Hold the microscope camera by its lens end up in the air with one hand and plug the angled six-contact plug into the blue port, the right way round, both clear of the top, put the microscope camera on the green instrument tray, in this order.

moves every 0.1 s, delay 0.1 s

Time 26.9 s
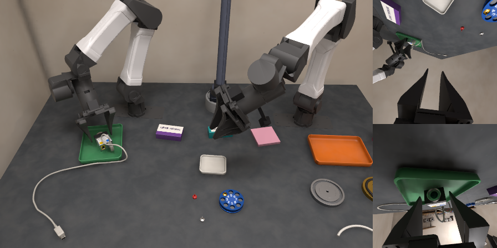C542 R426676430528577443583510555063 L518638391417555497519523405031

R495470501498502502500
R495455502497506502500
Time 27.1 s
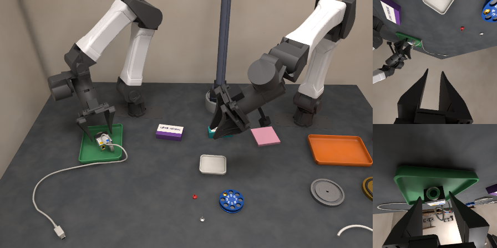C542 R426673431528577443583509555063 L518638391417555497519523405031

R498450503497511500500
R498448506497518498500
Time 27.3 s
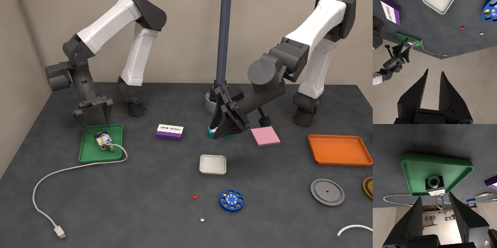C542 R425665431525577441585512551063 L518638391417555497519523405031

R496450508497522498500
R496456508498521498500
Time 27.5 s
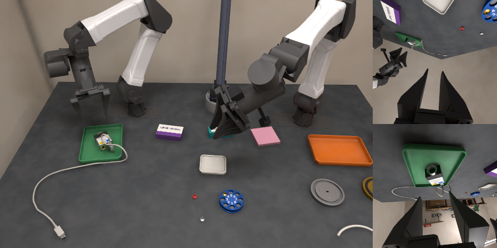C542 R424656432518576437591511540063 L518638391417555497519523405031

R498463507498516498500
R498476506499510499500
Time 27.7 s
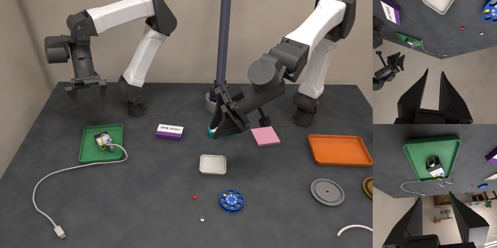C542 R424648433511574434595511528063 L518638391417555497519523405031

R498486504
hold
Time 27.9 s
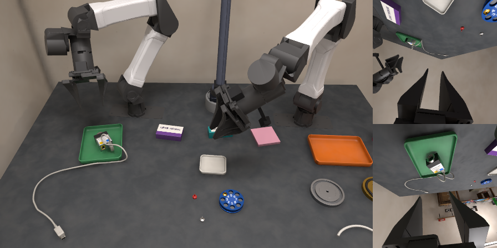C542 R423645435508574433597510523063 L518638391417555497519523405031

hold
hold
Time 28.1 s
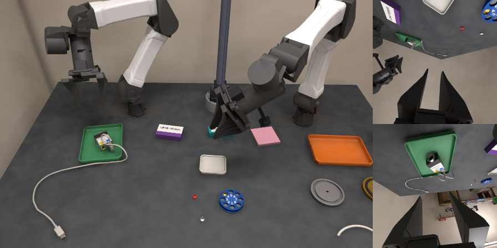C542 R423644435508574433597510523063 L518638391417555497519523405031

hold
hold
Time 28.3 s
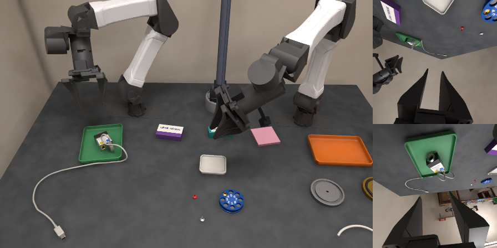C542 R423644435508574433597510523063 L518638391417555497519523405031

hold
hold
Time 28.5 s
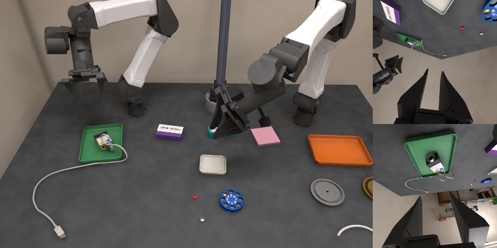C542 R423644435508574433597510523063 L518638391417555497519523405031

hold
hold
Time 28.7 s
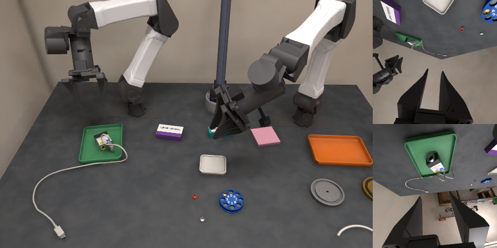C542 R423644435508574433597510523063 L518638391417555497519523405031

done
